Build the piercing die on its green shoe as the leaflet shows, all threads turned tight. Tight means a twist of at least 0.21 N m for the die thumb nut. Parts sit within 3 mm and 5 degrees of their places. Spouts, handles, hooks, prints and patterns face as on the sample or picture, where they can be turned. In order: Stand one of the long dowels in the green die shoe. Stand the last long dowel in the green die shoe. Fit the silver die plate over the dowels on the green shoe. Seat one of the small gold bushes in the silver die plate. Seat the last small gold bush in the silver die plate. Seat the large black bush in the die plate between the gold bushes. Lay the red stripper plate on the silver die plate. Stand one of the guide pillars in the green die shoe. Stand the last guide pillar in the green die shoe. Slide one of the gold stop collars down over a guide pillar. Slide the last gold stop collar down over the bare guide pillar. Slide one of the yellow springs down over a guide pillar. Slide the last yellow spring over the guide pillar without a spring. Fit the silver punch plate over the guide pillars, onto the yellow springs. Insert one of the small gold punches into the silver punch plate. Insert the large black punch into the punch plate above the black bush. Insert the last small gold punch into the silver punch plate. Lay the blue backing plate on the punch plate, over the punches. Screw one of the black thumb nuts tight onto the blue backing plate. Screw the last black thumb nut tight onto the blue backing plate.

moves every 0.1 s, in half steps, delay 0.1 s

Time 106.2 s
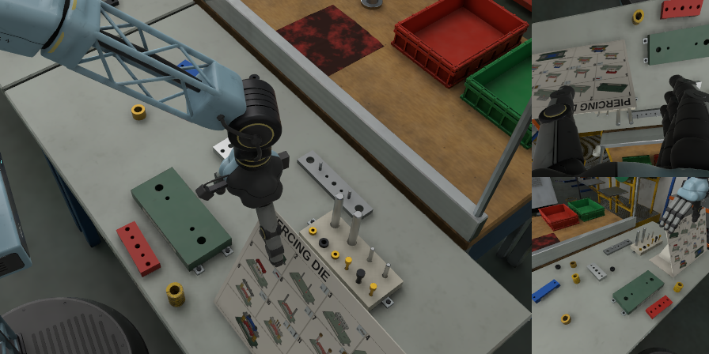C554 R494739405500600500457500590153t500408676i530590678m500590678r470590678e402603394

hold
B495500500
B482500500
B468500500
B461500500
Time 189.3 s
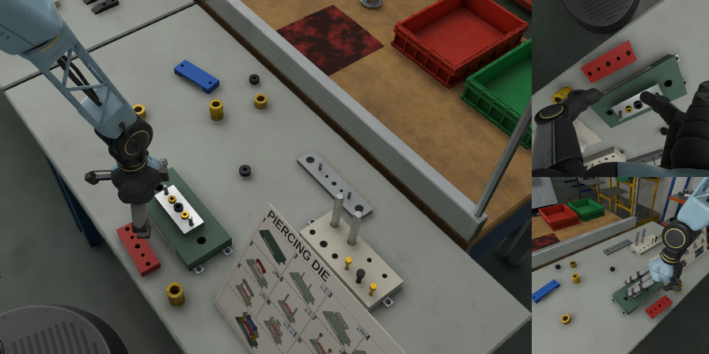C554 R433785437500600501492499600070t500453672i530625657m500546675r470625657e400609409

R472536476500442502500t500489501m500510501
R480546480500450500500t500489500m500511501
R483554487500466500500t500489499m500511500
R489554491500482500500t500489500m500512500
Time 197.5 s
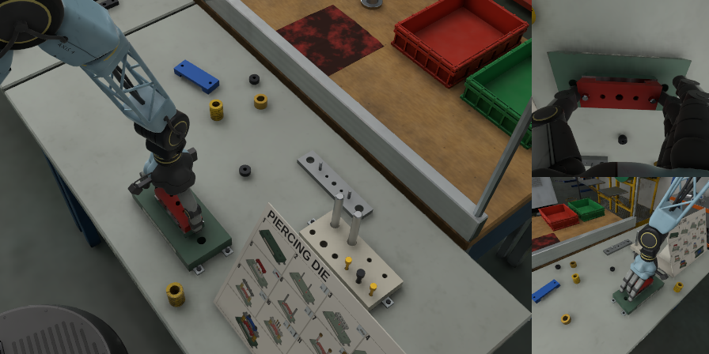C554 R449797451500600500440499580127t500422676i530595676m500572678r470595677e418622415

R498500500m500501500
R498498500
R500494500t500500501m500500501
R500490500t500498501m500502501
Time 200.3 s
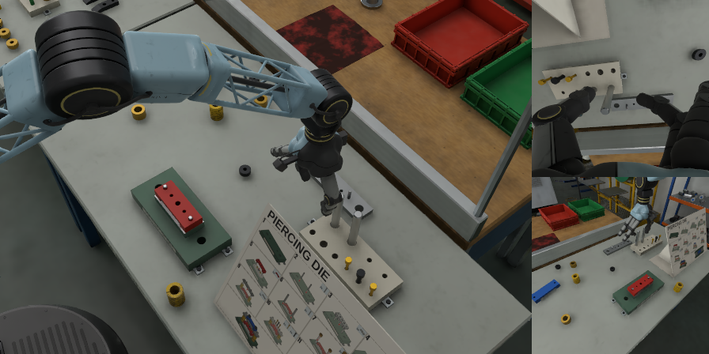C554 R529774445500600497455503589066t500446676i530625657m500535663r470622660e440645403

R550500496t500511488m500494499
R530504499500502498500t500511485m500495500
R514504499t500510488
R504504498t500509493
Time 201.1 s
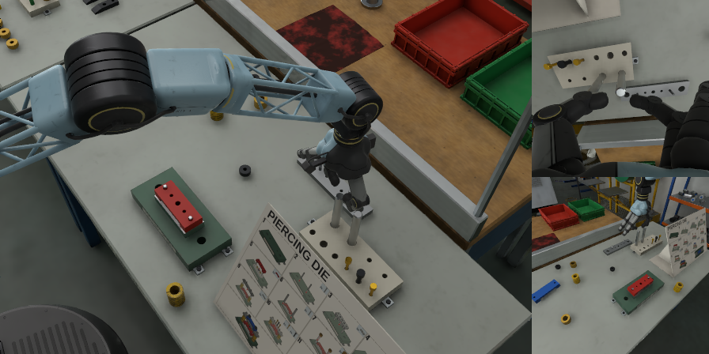C554 R541774445501600497457503590032t500470658i530625657m500525660r470622660e446654404

Ri500500499m500501500
Ri500501499
Rr500504496
Rt500501500
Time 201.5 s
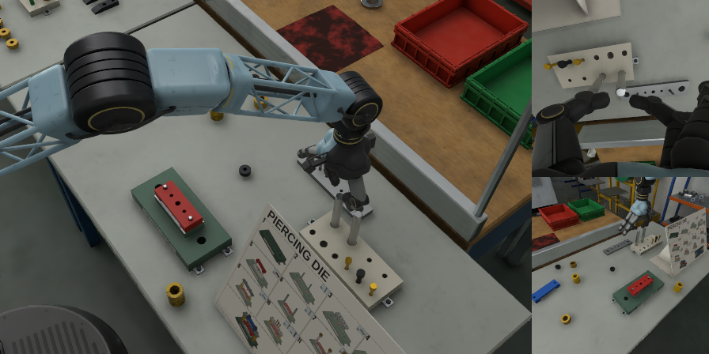C554 R541774445501600497457503590030t500472658i530625657m500525660r470622659e445654404

Rr500503497
R500506502
R500512502500498500500
R500516502
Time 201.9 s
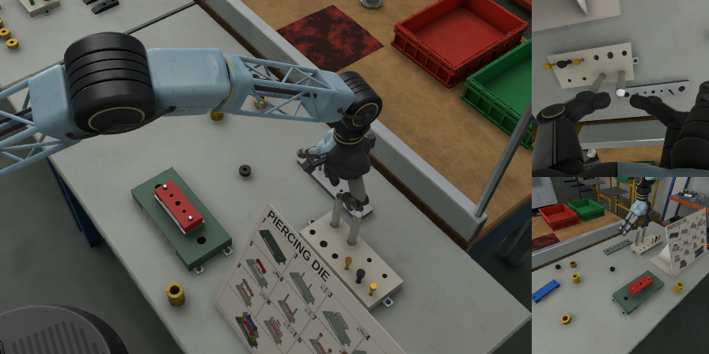C554 R541775445501600497457503590029t500472658i530625656m500525660r470621660e446654405

R500516500
R500516500
R500514500t500502500m500499500
R500510500t500505500m500495500
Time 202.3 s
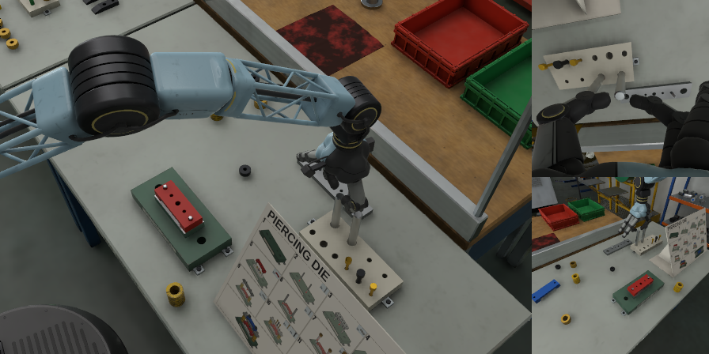C554 R541778445501600497456503590029t500473658i530625656m500525660r470621660e446656405

R500506500
Rt500504500m500495500
Rt500503500m500495500
Rt500503500m500495500
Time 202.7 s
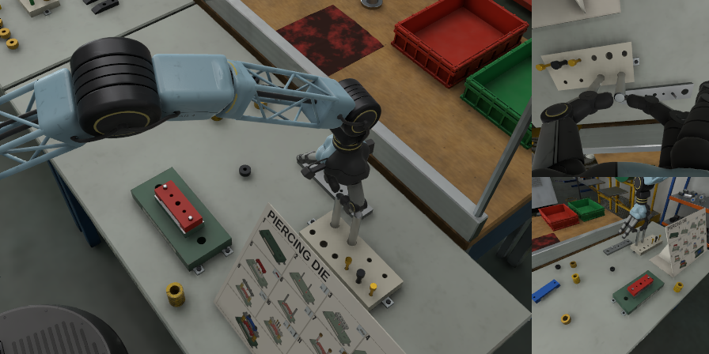C554 R541779445501600497456503590019t500477658i530625656m500520660r470621660e447657405

Rt500503500m500495501
Rt500504499m500495500
Rt500504500m500495500
Rt500501499i500499501m500497499r500503497
Rt500504497i500495504m500492495r500501499
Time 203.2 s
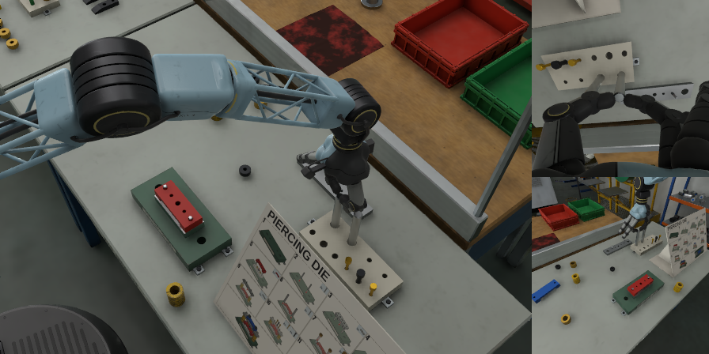C554 R541779445501600497456503590012t500480659i530625656m500515661r470621660e447657405

Rt500507495i500493506m500487492r500497502
R498492500t500509494i500493506m500485491r500494505
R498476500t500510495i500492506r500493505
R500460500i500492506m500484491r500495503
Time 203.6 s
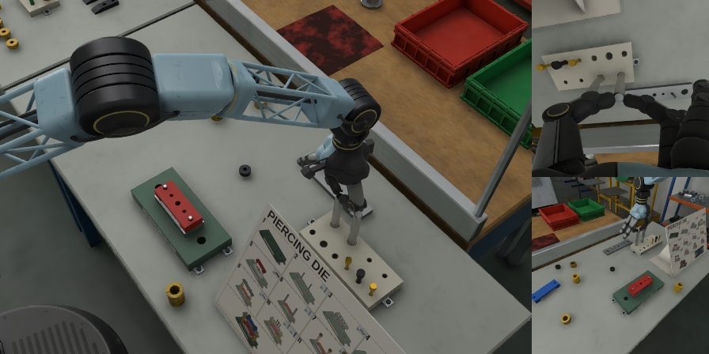C554 R541779445501600497456503590012t500480658i530618662m500515660r470614666e447656405

R498452502i500492506r500496503
R490454503500502500500t500510494i500492505r500493504
R475460506500504500500i500492505r500493504
R457462508500508500500i500492505r500496502
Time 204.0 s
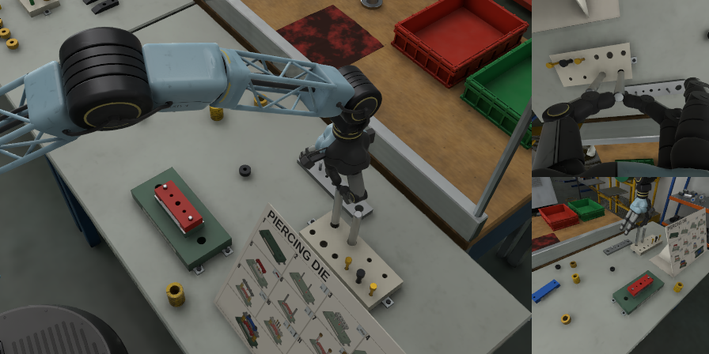C554 R540770445501600497457503590012t500480659i530608670m500514661r470607671e444652405

R441464515500512500500i500492505r500495502
R422468520500520500500i500494503r500495503
R406472522500526502500i500497501r500494503
R396474523500532502500i500498500r500495502
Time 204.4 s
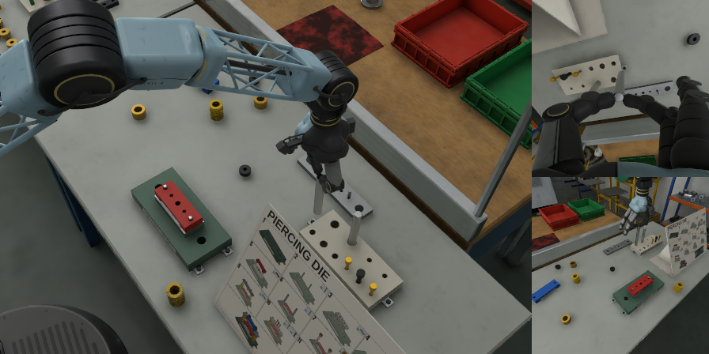C554 R527764448502600497467504594012t500480659i530599675m500514661r470601674e437641405

R389474527500536502500i500497501r500497501
R389474527500538502500i500496502r500497501
R389474527500538502500
R390474525500540502500
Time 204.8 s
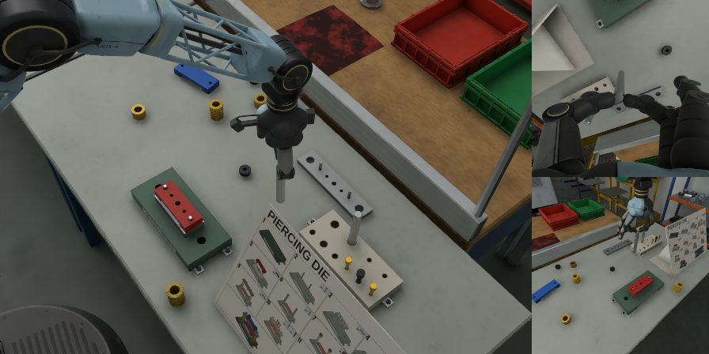C554 R505760453500600497491503600012t500479659i530596676m500514661r470596676e424626409

R387474527500540502500
R389472527500538502500
R389474527500538502500
R390474525500540502500
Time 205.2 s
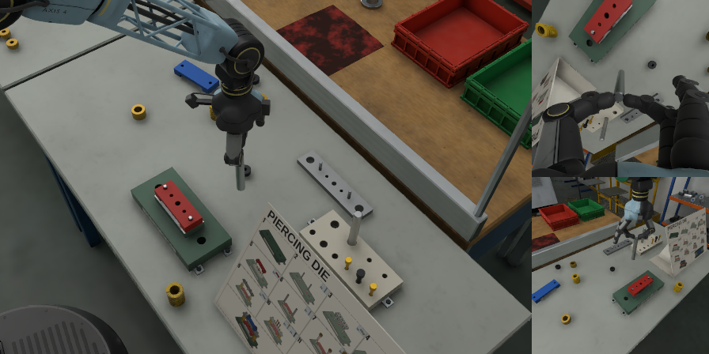C554 R483755459500600497518503598012t500480659i530595677m500514661r470595676e409615413

R387478527500540502500
R389482527500538502500
R390490525500538502500
R394494523500536502500
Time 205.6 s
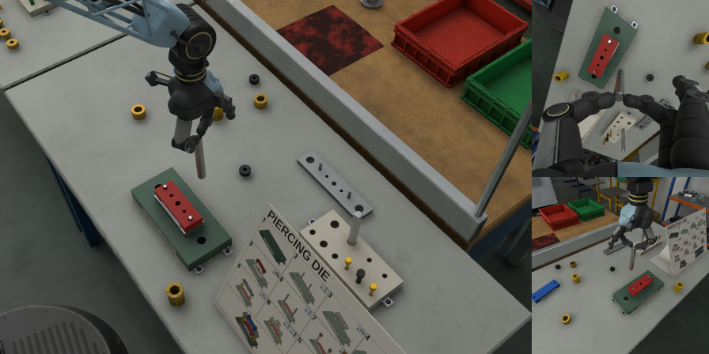C554 R461751464499600497544503590012t500479659i530595677m500514661r470595676e393606417

R400498524500534502500
R414502521500528502500
R430512516500522502500
R449534512500516502500
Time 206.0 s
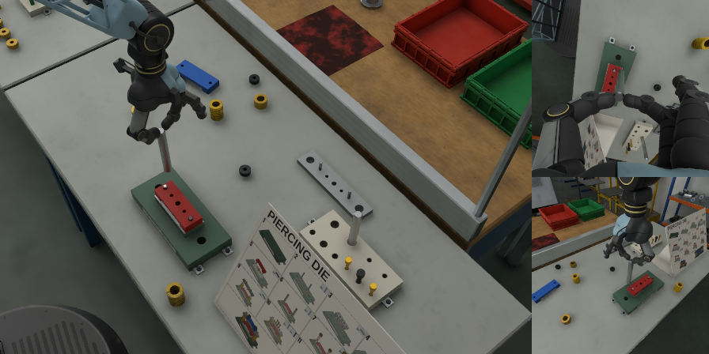C554 R442752468498600497563503577012t500479659i530595677m500514661r470595676e381601419

R463564509500510502500
R480580504500506502500
R490574503
R496548500
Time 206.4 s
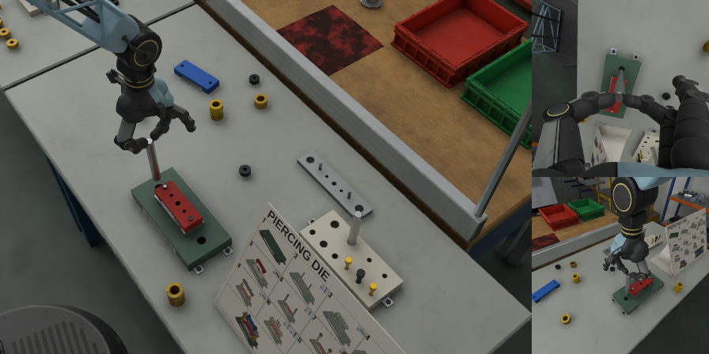C554 R435765470497600497568505573012t500479659i530595677m500514661r470595676e385603423

R498520500
hold
hold
hold
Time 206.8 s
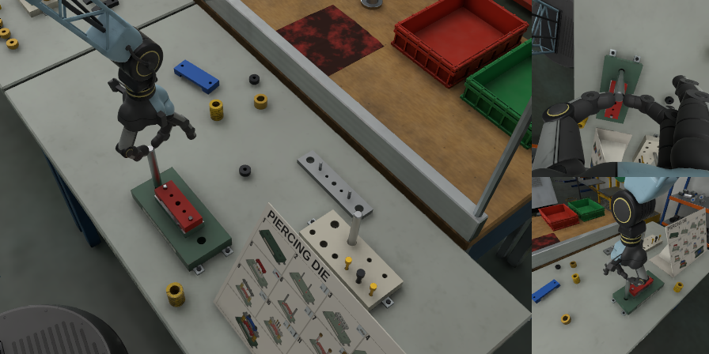C554 R435769470497600497568504573012t500479659i530595677m500514661r470595676e389606426

hold
R500502500
R500508500
R500510500
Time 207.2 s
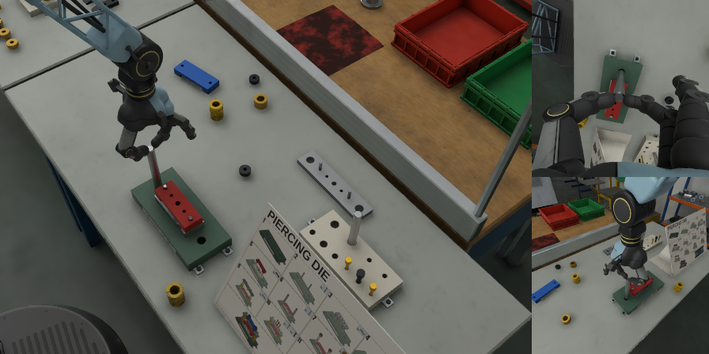C554 R435770470497600497568504573012t500479659i530595677m500514661r470595676e389606426

R500508500
R500506498500498498500
R500506498
R500506500
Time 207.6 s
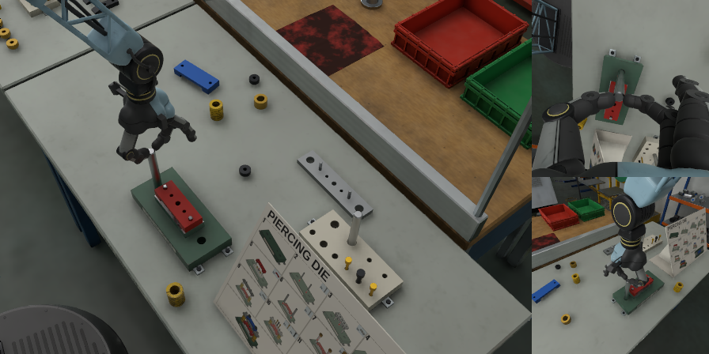C554 R435772470498600497568504573012t500479659i530595677m500514661r470595676e390607427

R500506500
R500506500
R500504500
R500502500m500485492
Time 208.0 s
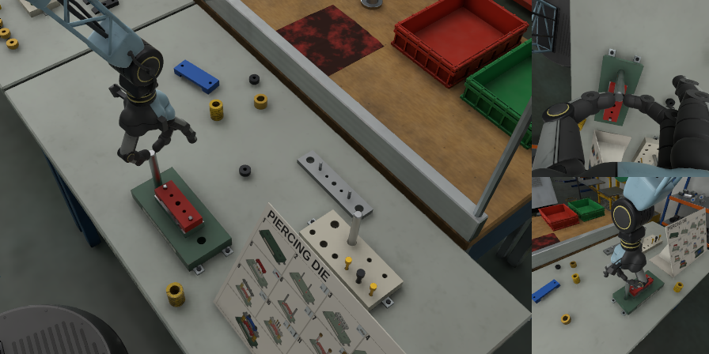C554 R435773470498600497568504573012t500480659i530595677m500514661r470595676e391607428

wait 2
R500504498t500516490i500503499m500477486r500502499
R498508498t500521486m500469478
R498514498t500522485i500501499m500469477r500501500
R500520500t500523485m500468477r500499500
R500522500i500499500
R500526500t500522486i500499501m500467476
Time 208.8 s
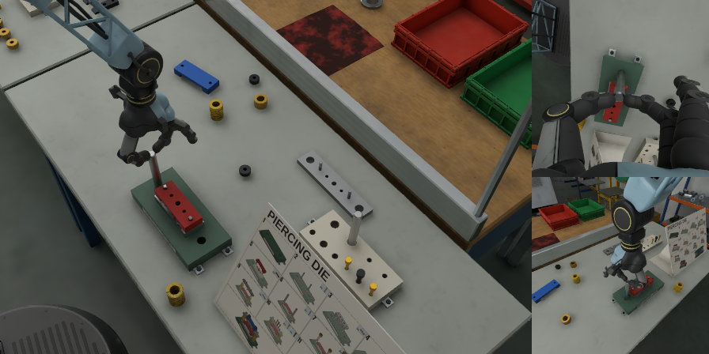C554 R435774470498600497568504573012t500480659i530596676m500515660r470596676e392608429

R498530500
R498530500
R498534498
R498536498
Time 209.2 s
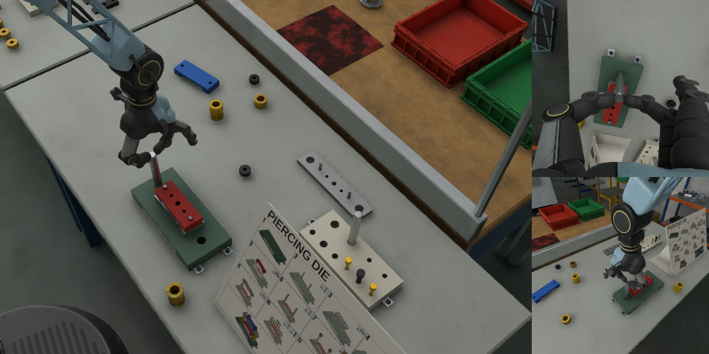C554 R435776470498600497568504573012t500480658i530596676m500515660r470595676e394609430

R498536498
R498534500
R498530498
hold
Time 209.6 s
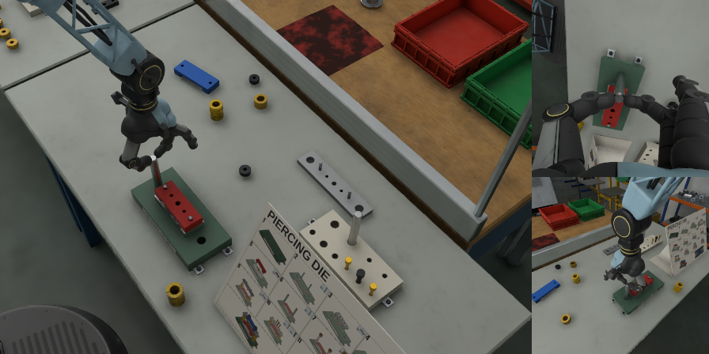C554 R435779470498600497568504573012t500480658i530595677m500515660r470595676e396610431

R500524498
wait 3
R498516500
R498510500t500517491m500474484
R500502500t500506497m500490496
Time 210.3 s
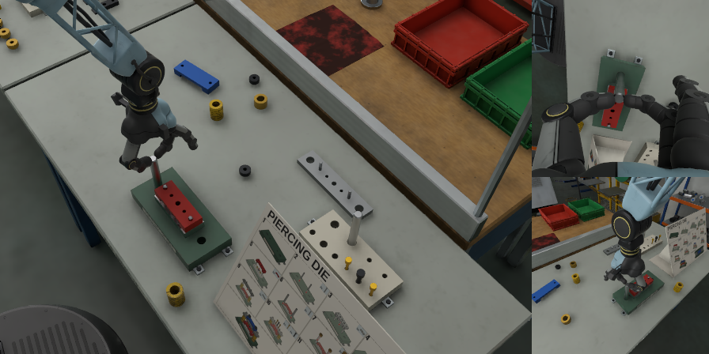C554 R435779470498600497568504573012t500479658i530595677m500515660r470595676e396611431

R500496498t500500499m500499500e503498488
R500494498t500499500m500501500e501496488
R500494498
R498494500502500500500t500498500m500502500
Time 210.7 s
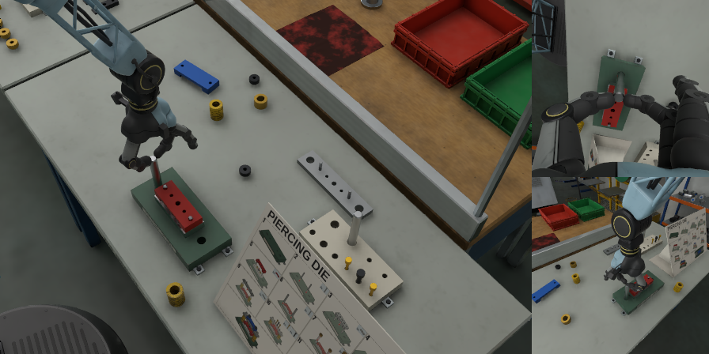C554 R435779470498600497568504573013t500479658i530595677m500515660r470595676e396610430

R502492500t500496500i500502499m500504500r500502499
R516482495t500493500i500515491m500509500r500514493
R535472489i500517490m500509500r500517491
R566476477t500497500i500518489m500506500r500520488
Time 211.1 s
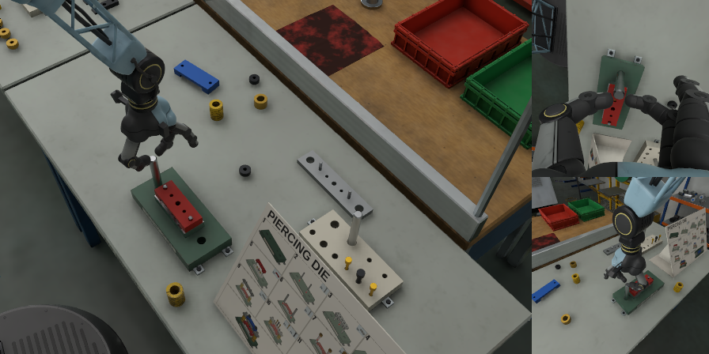C554 R436777470498600498568503573020t500475658i530599675m500519660r470599674e395609428

R595484468i500515489r500517488
R611494463i500512491r500512491
R613494465i500508493r500507494
R611496465
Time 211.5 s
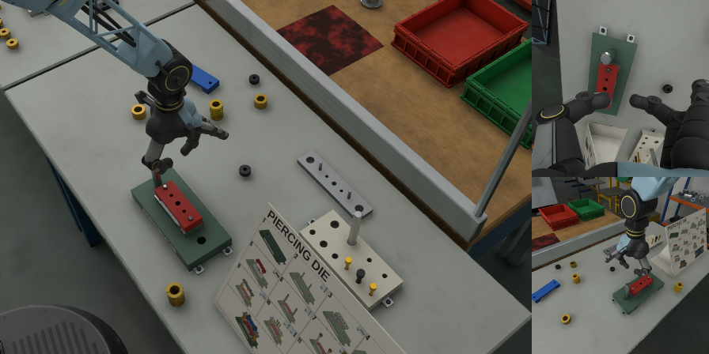C554 R453773464497600498568503574029t500472658i530620661m500525660r470621660e400611423

R611496465i500501499
R611498463i500505496r500501499
R611498463i500505496
R611498463
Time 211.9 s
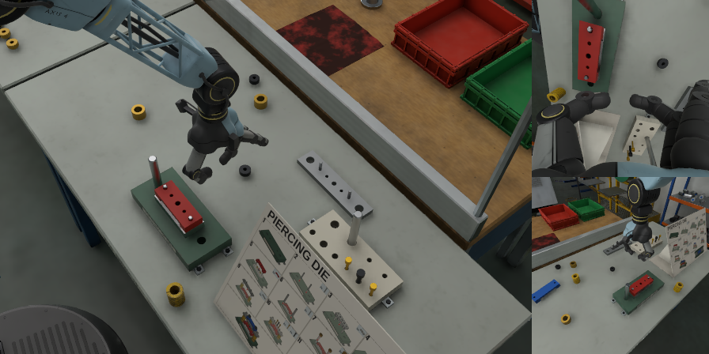C554 R475772457497600498568504574029t500472658i530622659m500525660r470624657e411617418

R611500465
R611500465
R611500465
R611500463
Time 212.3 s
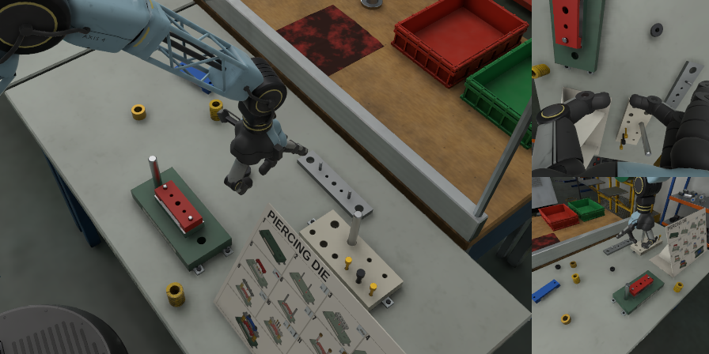C554 R497772450497600498568504574029t500472658i530623658m500525660r470624657e422626415

R611500463
R609500463498498498500
R609500465
R609502465
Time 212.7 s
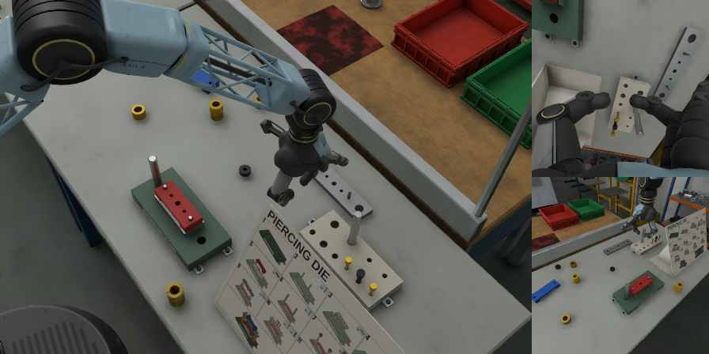C554 R520771443497600498567504574029t500472658i530623658m500525660r470624657e433637411

R609504465
R597506468
R583508473
R560508481
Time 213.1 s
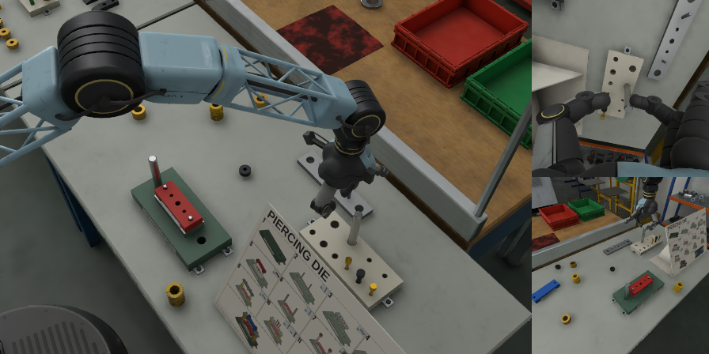C554 R541772436497600497567504574029t500472658i530623658m500525660r470624657e444651409

R539508487
R521506494
R508504497
hold
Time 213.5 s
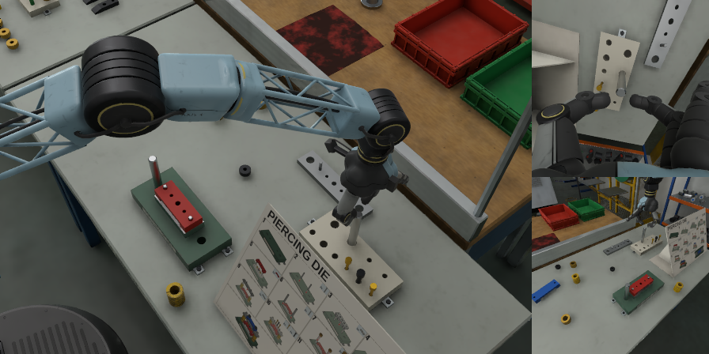C554 R550773433497600497567504574029t500472658i530623658m500525660r470624657e448660409

R500502500
hold
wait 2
R500506500
R500512502
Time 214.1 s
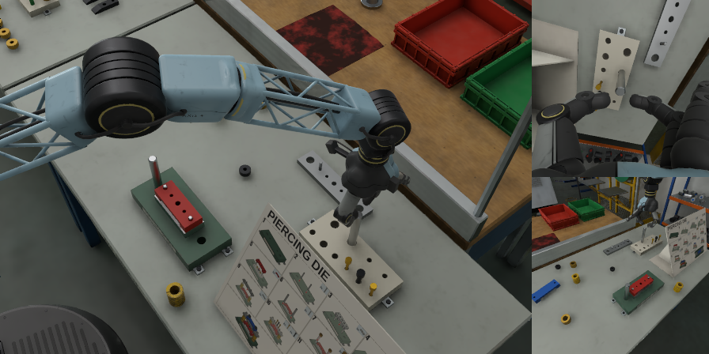C554 R550774433498600497567504574029t500472658i530623658m500525660r470624657e449660409

R500518502
R500518500
R500516500
R500514500t500502500m500498500
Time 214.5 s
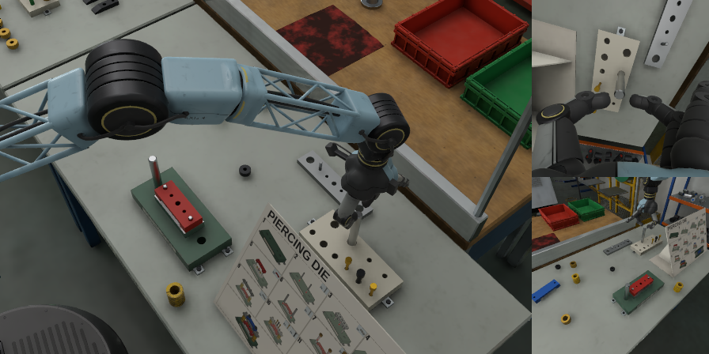C554 R551777433498600497567504574029t500472658i530623658m500525660r470624657e449662409

R500510500t500505500m500495500
Rt500505500m500495500
Rt500504500m500495500
R500500500t500503500m500495500
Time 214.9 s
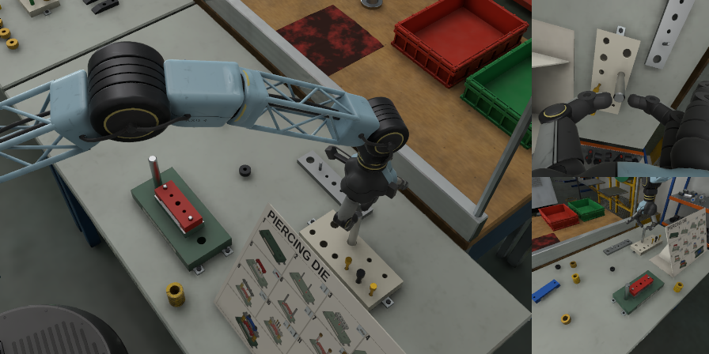C554 R551779433498600497567504574022t500476658i530623658m500521660r470624657e450663409

Rt500503500m500495500
Rt500503500m500495500
Rt500504500m500495500
Rt500504500m500495500
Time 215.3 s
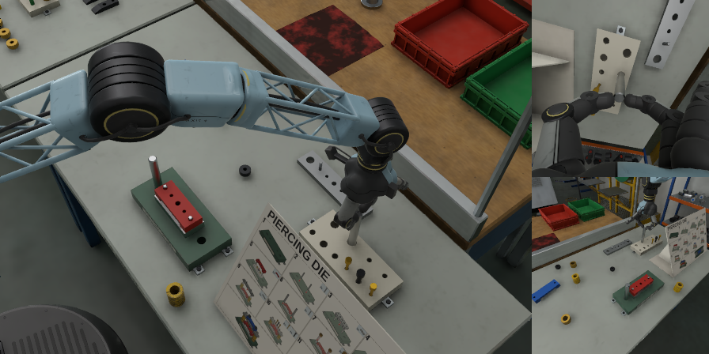C554 R551779433498600497567504574013t500479658i530623658m500515660r470624657e450663409

Rt500501498i500501499m500497498
Rt500504497i500498501m500491495r500495504
Rt500507494i500494505m500486491r500493506
R500492500t500509495i500492506r500492506
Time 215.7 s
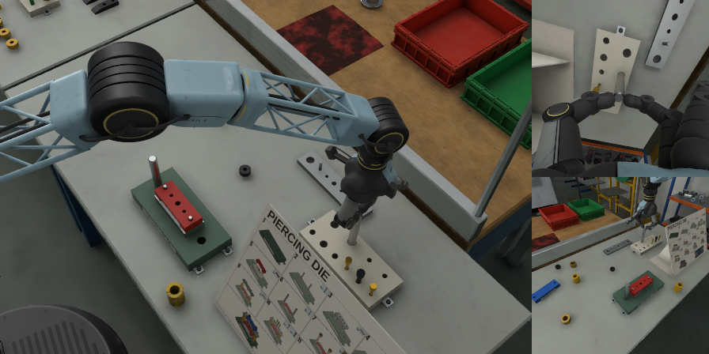C554 R551779433498600497567504574012t500479658i530622660m500514661r470623658e450663409

R500478500t500510495i500493505m500485492r500492506
R500462500i500495503r500492506
R498454500i500499501m500484491r500492505
R490458503r500492505
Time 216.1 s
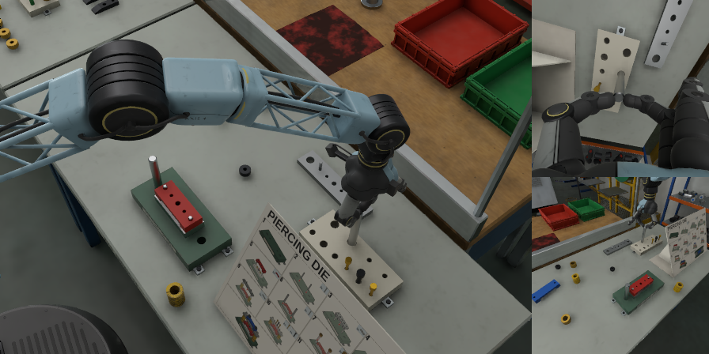C554 R551776433498600497567504574012t500479659i530607671m500514661r470614665e449661409

R479468508i500503498r500492505
R464478517r500492505
R448484526r500492504
R431490532t500509496i500501499m500488494r500491504
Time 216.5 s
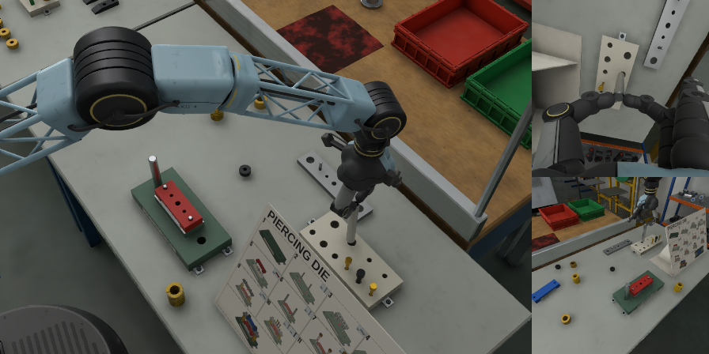C554 R547769435498600497567503574004t500482658i530607671m500509658r470604672e446655409

R415496537t500507498r500493503
R406498538t500498502i500519485m500504505r500526483
R434498527500502502500t500501502m500502504
Rt500504501m500502503
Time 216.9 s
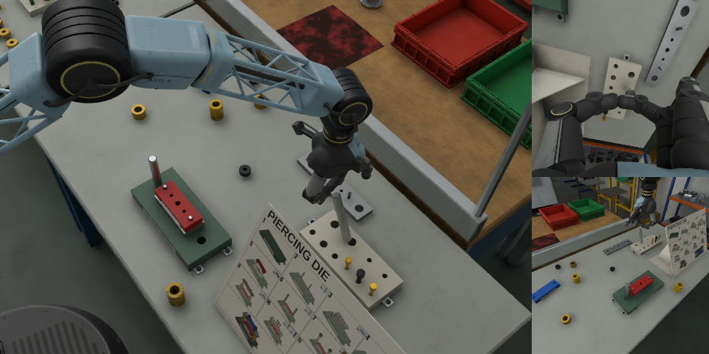C554 R531768442498600497567503574000t500486657i530607671m500505657r470602673e437642412

Rt500506500
R502502500500500500500t500503499
R498498502t500502498i500502499m500496498r500497503
Ri500499501m500496498r500493505
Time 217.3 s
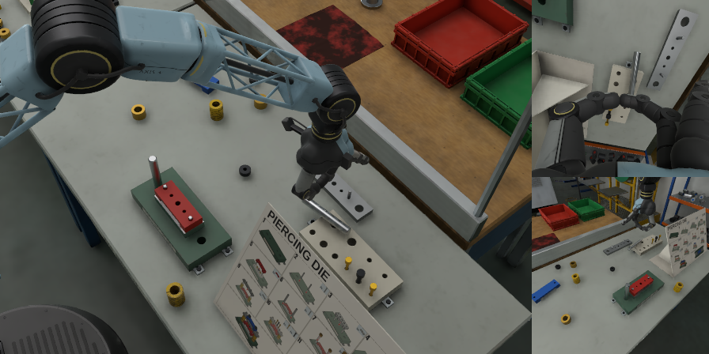C554 R528768443498600497568504574000t500488659i530621660m500508660r470624657e435640413

Ri500497502r500493506
Ri500496503r500495504
Ri500496503r500494505
Ri500494504r500496503
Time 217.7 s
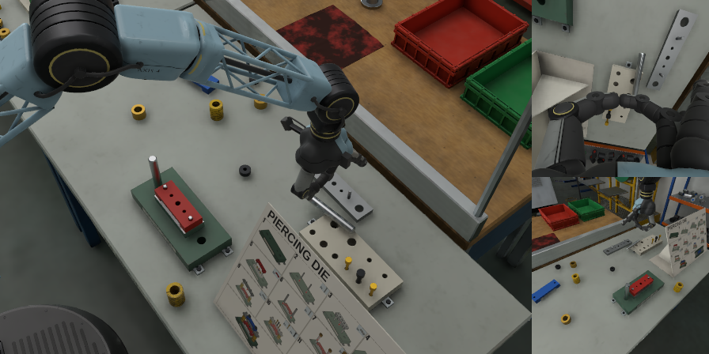C554 R528768443498600497568504574000t500487658i530618662m500507660r470618663e435640413

Ri500494504
Ri500495504
Ri500497502r500499501
Rt500501499r500498501
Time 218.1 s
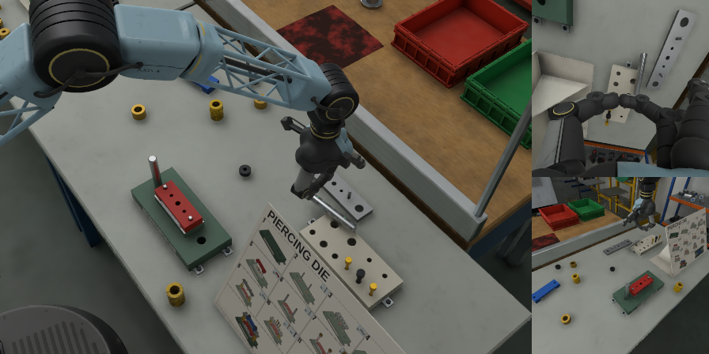C554 R528768443498600497568504574000t500487658i530613666m500507660r470613666e435640413

Rr500499500
Rm500498499
Rr500499500
R501508514
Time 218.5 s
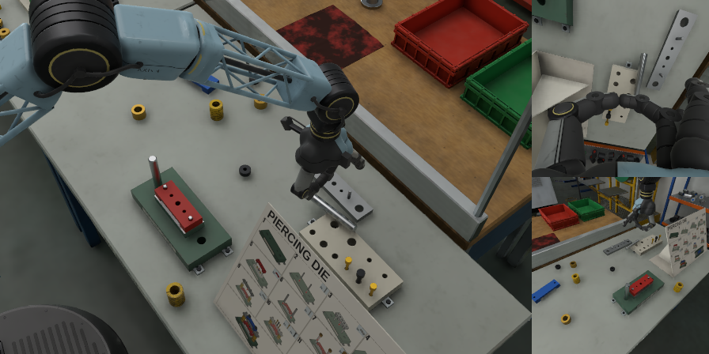C554 R528768443498600497568504574000t500487658i530610668m500507660r470612667e435640413

R503522534502500498500r500499501
R505544561506502497500t500499499i500502499m500501500r500502499
R506558577509504493500t500492500i500508494m500510501r500508495
R506576573509504493500t500486501i500512491m500518500r500512491
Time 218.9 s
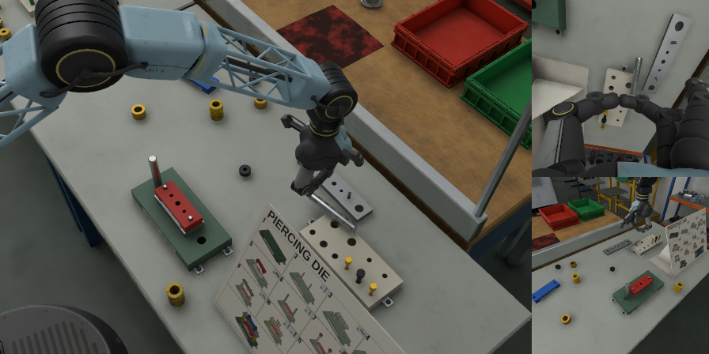C554 R528772449499600499568502573000t500486658i530611667m500507660r470611667e437643415

R503590558509502491500t500486500i500512491m500518500r500511491
R503594536509502493500t500490500m500512500
R500584520506502495500t500496499m500505500
R499564508
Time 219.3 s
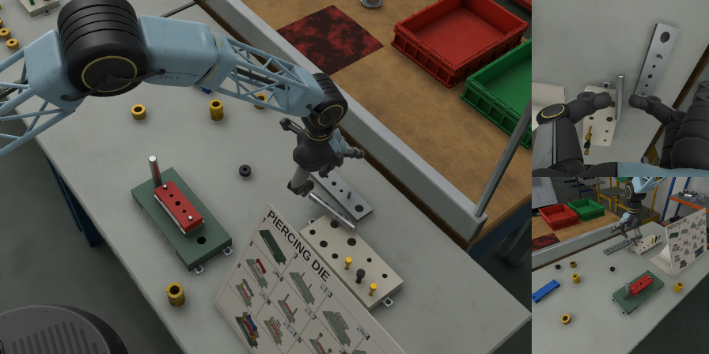C554 R529789461504600504569495572029t500473658i530625657m500525660r470624658e442651421

R500546504
R500526500
R500512500
R500504500
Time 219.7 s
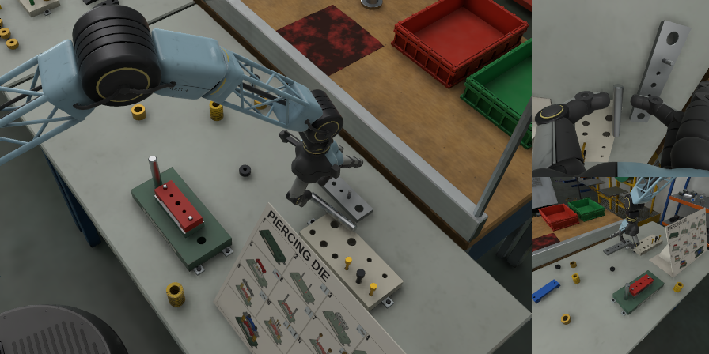C554 R529799462505600505570493571032t500472657i530624658m500526660r470625657e445657422

hold
hold
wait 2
R498510500
R498520500502500498500
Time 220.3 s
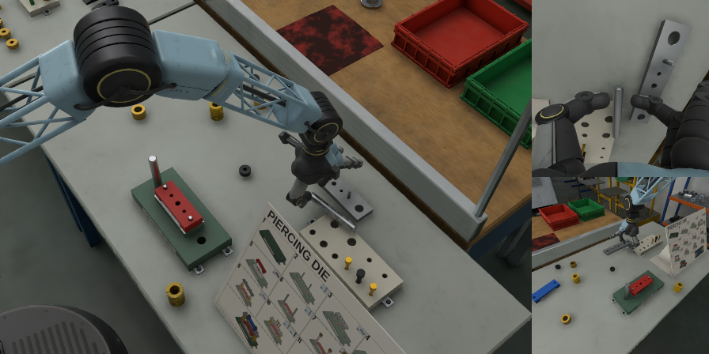C554 R529800463505600505570493571032t500472657i530624658m500526660r470625657e445657422

R498528500
R500526498
R500526500
R500524500
